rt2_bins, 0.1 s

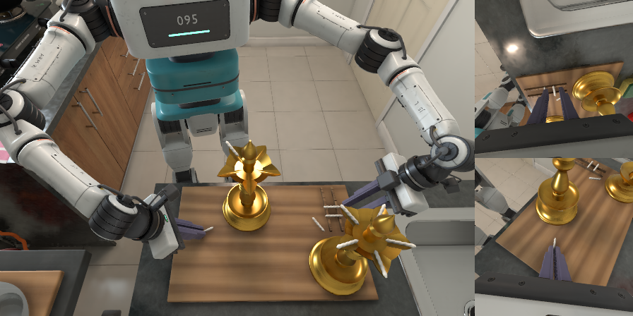R 525 -66 28, -12 47 -87, 97 25 0, 4. L 562 324 62, -9 -43 -90, 98 -21 0, 27. Base. Camera 781 -15 675, -58 12 -81, 21 98 -1

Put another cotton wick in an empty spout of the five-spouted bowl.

0 128 126 136 128 128 128 255 128 128 128 128 128 128 201 128 128 128
